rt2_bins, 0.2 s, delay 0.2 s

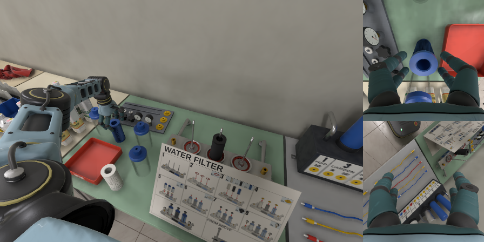R 375 -435 1254, 12 47 -88, 34 81 48, 112, tips 19 -66 131, 19 66 131, -19 66 131, -19 -66 131. L 416 653 922, 0 0 -100, -98 -21 0, 63, tips 19 40 131, 19 -39 131, -19 -40 131, -19 40 131. Base. Head 34 45. Camera 121 46 1516, 59 40 -70, 56 -83 0

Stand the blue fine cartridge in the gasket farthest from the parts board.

0 128 128 128 128 128 128 0 128 128 128 128 128 128 128 128 128 128 128 128 128 128 128 128 128 128 141 128 121 128 128 135 128 128 135 128 128 121 128 128 128 128 128 128
